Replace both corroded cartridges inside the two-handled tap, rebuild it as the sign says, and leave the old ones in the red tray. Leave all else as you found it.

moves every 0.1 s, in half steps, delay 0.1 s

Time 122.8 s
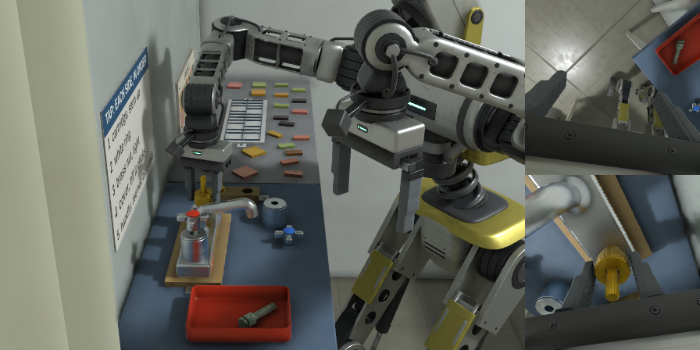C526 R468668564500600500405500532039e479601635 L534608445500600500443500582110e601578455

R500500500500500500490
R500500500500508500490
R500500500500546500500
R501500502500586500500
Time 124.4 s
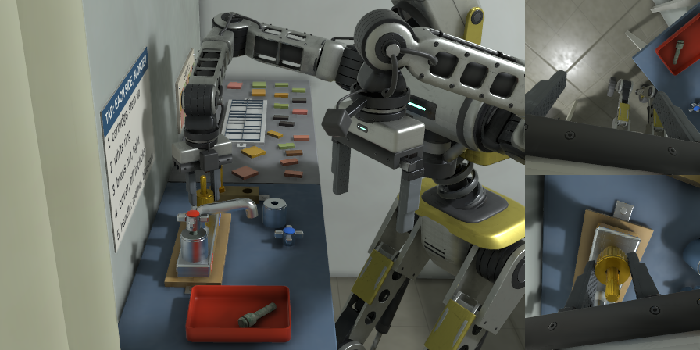C526 R468668564500600500593500538039e479599634 L534608445500600500443500582110e601578455

R500500500501610502500
R500500500501610502500
R500500500499610503500
R500500500501610502500e501490497
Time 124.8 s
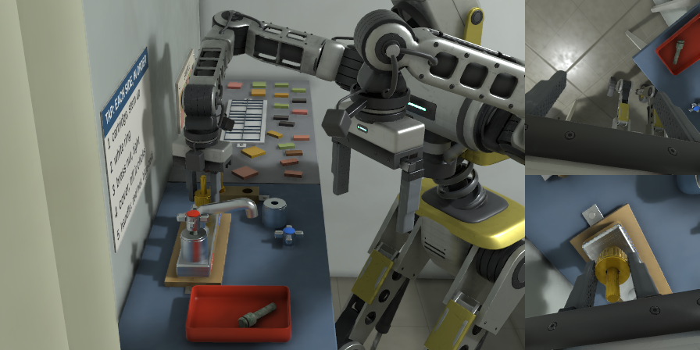C526 R468668564500600500590500457039e479598634 L534608445500600500443500582110e601578455

R500500500501610502500
R500500500501610502500
R500500500501610502500
R500500500501610502500e501492497
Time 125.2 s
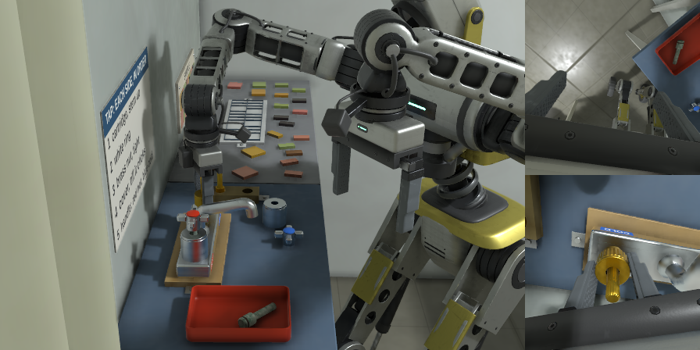C526 R468668564500600500529500404039e479597634 L534608445500600500443500582110e601578455

R498500501501610502500
R498500501501610502500
R498500501501610502500e501492497
R498500501501610502500
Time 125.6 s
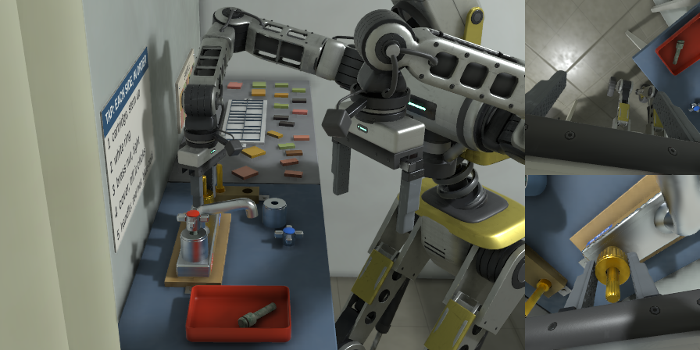C526 R468668564500600500448500414039e479596634 L534608445500600500443500582110e601578455

R499500503500610500500
R501500502500602500500e501490495
R501500502500562500500
R501500502500522500500
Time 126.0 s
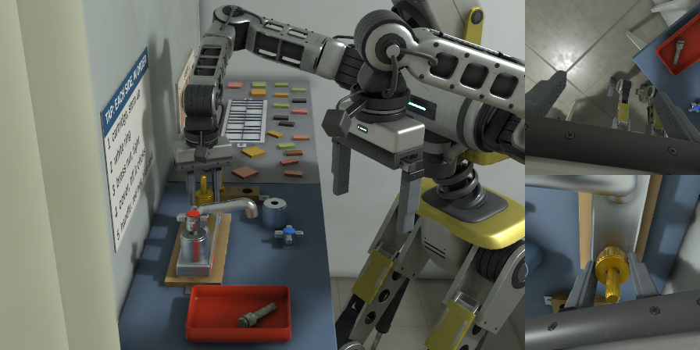C526 R468668564500600500402500478039e480594633 L534608445500600500443500582110e601578455

hold
hold
R501500502500498500510
hold
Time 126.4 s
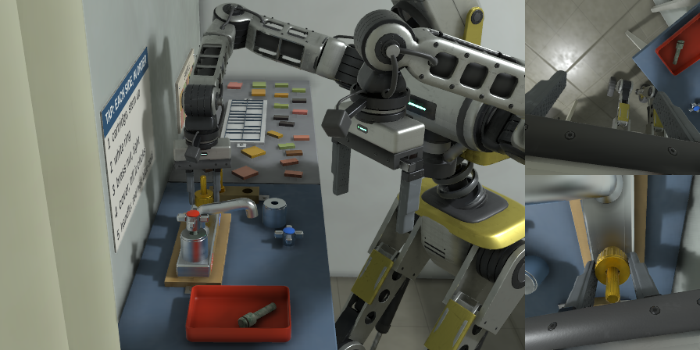C526 R468668564500600500401500488039e480594633 L534608445500600500443500582110e601578455

hold
hold
hold
hold
R500500500500454500500
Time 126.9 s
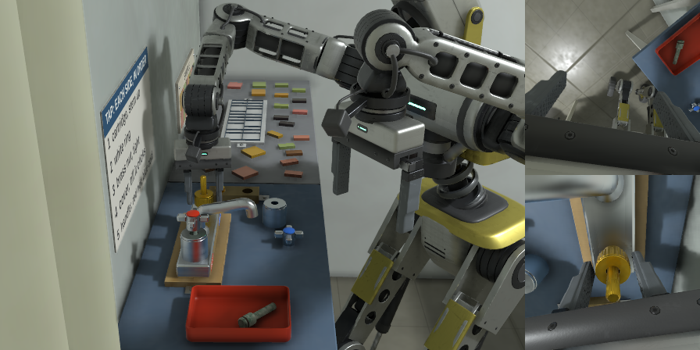C526 R468668565500600500401500488049e480594633 L534608445500600500443500582110e601578455

R500500500502408499500
R498500501500392500500
R499500498500390500500
R500500500501390502500e500500500
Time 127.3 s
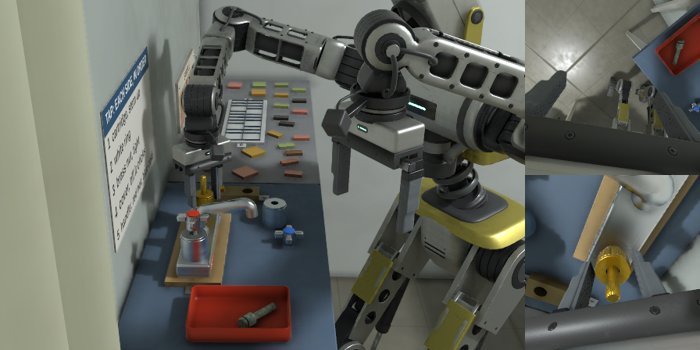C526 R468668565500600500429500430049e479596634 L534608445500600500443500582110e601578455

R500500500500390500500
R500500500500390500500
R500500500500392500500
R500500500500390500500e500502500
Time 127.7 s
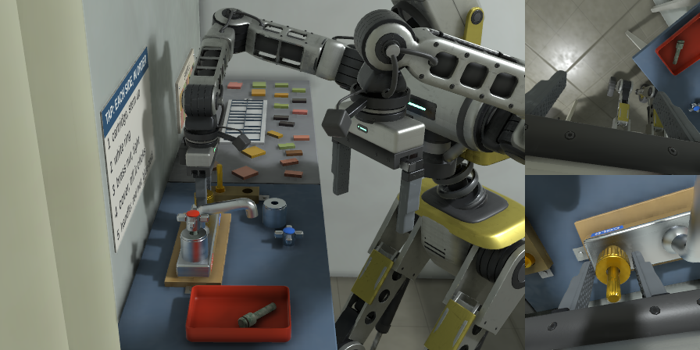C526 R468668565500600500504500400049e479597634 L534608445500600500443500582110e601578455

R500500500500390500500
R500500500500390500500
R500500500500390500500
R500500500500390500500e499502498
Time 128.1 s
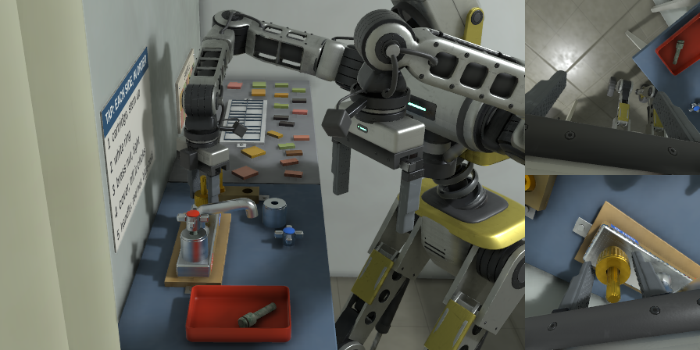C526 R468668565500600500577500436049e479598634 L534608445500600500443500582110e601578455

R500500500500392500500
R499500498500392500500
R500500500500390500500
R500500500500390500500e500500500
